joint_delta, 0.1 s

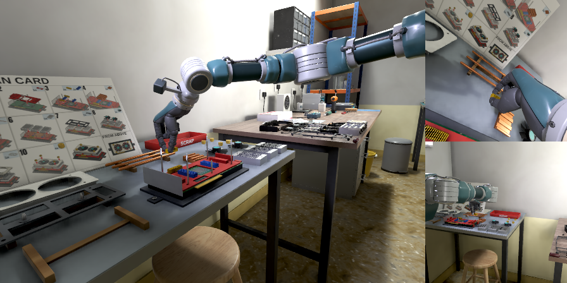R joints 80 9 -88 68 48 -66 62, 682 90 56, 0 1 -100, 100 9 1, 1, tips 15 35 124, 16 57 125, 6 44 69, -10 40 61, -21 40 55. Torso joints 592. Base. Camera 150 474 213, 66 -72 -22, -74 -67 -3

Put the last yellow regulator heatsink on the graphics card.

R525515493603503437567499t501507498i501493498m500500498r500500498l500500499
